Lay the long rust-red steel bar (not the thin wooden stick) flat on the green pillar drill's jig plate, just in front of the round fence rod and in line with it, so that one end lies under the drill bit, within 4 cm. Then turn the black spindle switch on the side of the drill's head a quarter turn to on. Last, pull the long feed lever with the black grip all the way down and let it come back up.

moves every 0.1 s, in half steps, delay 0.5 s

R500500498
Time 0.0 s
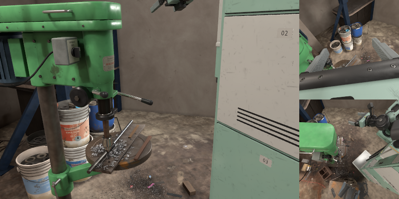C519 R516492522449537578583497556110e611418494

hold
R500506498e500508500
R501514498e502516500
R502524500e502526500
R500530500e500532500
R500538498e500540500
R500544498e498544500
R502552500e496546499
R500554498e493546498
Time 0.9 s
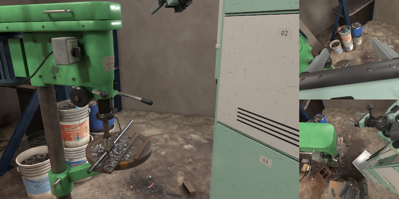C519 R516494522449537578583497556110e611420494

R500552498e493546498
R500546498e498546500
R502542500e502546501
R500542498e502546501
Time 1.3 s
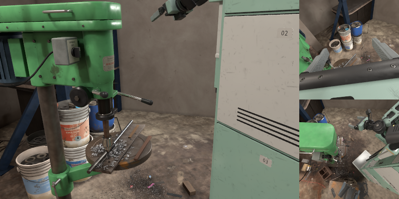C519 R516502522449537578583497556110e611427494

R500544500e500546500
R500546498e498546499
R501544498e500544500
R500542498e500544500
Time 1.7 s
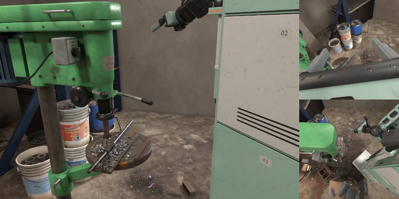C519 R516513522449537578583497556110e610436494

R500544498e500544500
R500544500e500546500
R502542500e502546500
R501544498e500546500
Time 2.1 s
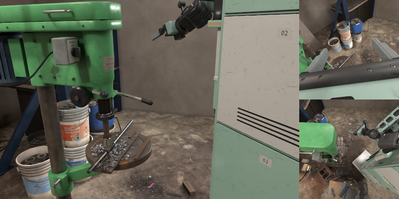C519 R516521522449537578583497556110e610445494

R500546498e500546500
R500546498e498546500
R500544500e500546500
R500542498e500544500
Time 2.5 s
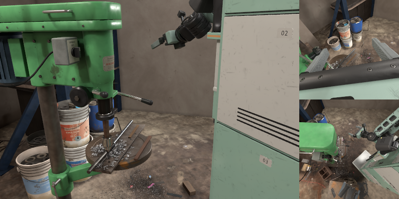C519 R516531522449537578583497556110e610454494

R500542500e502544500
R500544498e500544500
R502544500e500544500
R501544498e500544500
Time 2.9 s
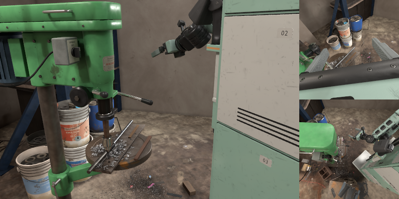C519 R516540522449537578583497556110e610463494

R500544498e500544500
R500544498e500546500
R500544498e500546500
R500540500e502544501
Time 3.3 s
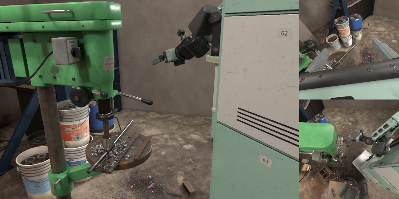C519 R516549522449537578583497556110e610472494

R500542500e500544500
R500542498e500544500
R501544498e500544500
R500544498e500544500
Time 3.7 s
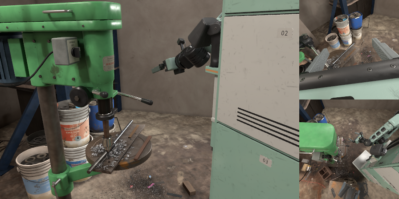C519 R516558522449537578583497556110e610481494

R500544500e500544500
R500542500e502546501
R502536500e507546502
R501526498e509540502
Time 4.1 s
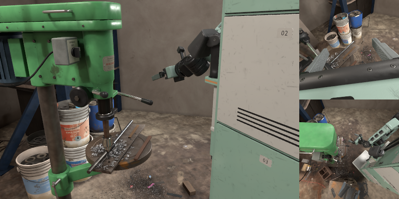C519 R516566522449537578583497556110e610490494

R500518498e504528501
R500510500e500514500
hold
hold
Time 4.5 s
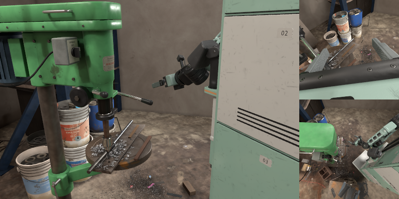C519 R516575522449537578583497556110e610499494

R500502498
hold
hold
R499498504500496498495
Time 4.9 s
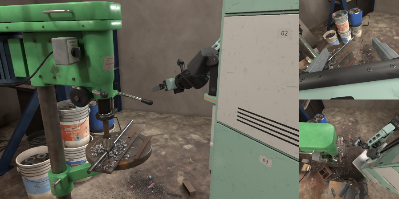C519 R516578522449537578583497556110e611505494

R497496513499492496491
R494494526496484493500
R491494535496478491487
R490494540495470487500
R487496538496466485496
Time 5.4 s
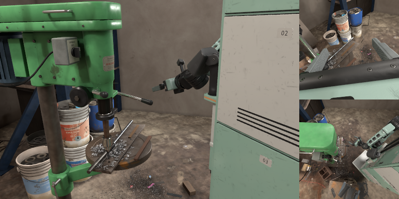C519 R516578522449537578583497556110e611505494

R488500532497464482500
R486506526500464484497
R487512520500464484500
R486516516500464484496
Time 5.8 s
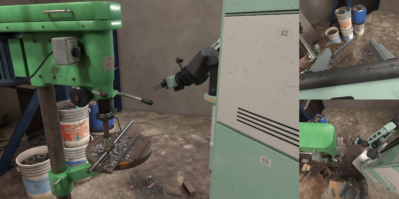C519 R515577526444541572577494564097e617504496

R484518510500464485500
R483520506500464485496
R482522503501462487500
R482524503501462487496
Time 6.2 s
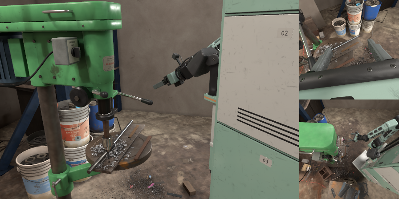C519 R512578533434549556559488580090e624505498

R482528501499462490500
R482530501499462490497
R481532499500460492500
R481532499498460492496
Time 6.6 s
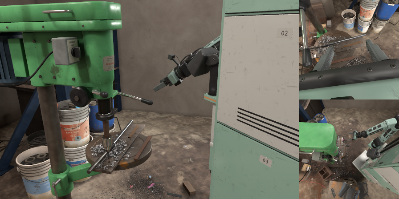C519 R509581536428557539536483592082e624505499

R481534499497460495500
R484536496497460497496
R484538496498460499500
R484536496496462499496
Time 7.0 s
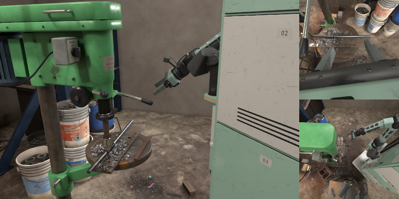C519 R505587537425563519509481598075e617504500

R486540495494460500500
R488540495494460501497
R490542494495460503500
R492544492495462503496
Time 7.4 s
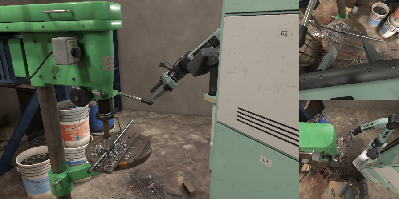C519 R502593537425566500485482597067e605505501

R494546493493462506500
R498544490493462506496
R500546492491462506500
R501546489494462508497
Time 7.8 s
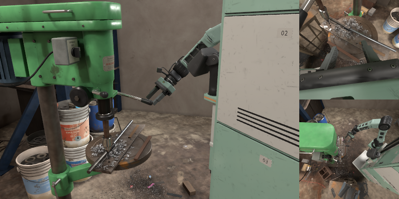C519 R499602536429566475456485588060e589509505

R503548489494462508500
R505546486494462510496
R507548486496460509500
R509548485496462509500
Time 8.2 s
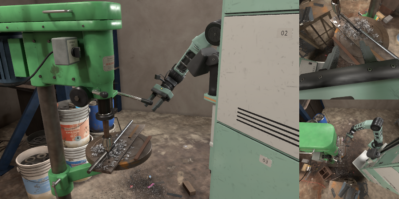C519 R498611535436562454434487574052e575516513

R509544485498464509500
R508538490500470508500
R504526493501478506500
R503516495501486504500
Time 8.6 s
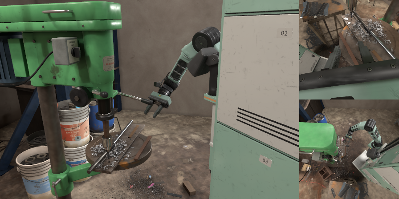C519 R498620533447556436418486555045e563526522

hold
R501500498
hold
hold
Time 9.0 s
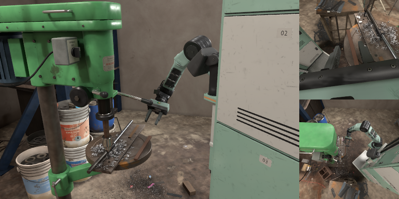C519 R499629531461552424408481534045e555535528

hold
hold
R501498496
hold
hold
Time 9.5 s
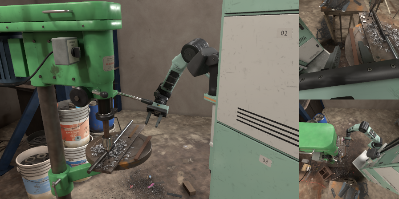C519 R500631530465552422406479528045e554537529

hold
R497504495501500498500
R494512491503500495497
R485526483506500490500
R478538477507502486500
R471550468507502480496
R468554465509502477500e460530465
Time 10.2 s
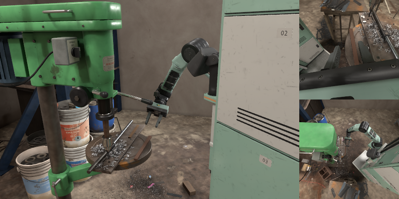C519 R500631530465552422406479528045e554537529

R469552467511502479500
R474544470510500481500
R480532480507502488500
R488522486504500491500
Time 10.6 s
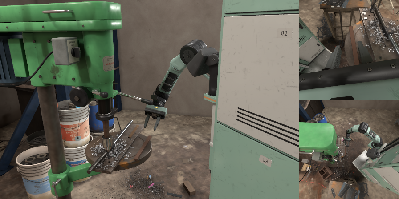C519 R498635528468555423405483528042e551539527

R494510493
hold
hold
R502504500
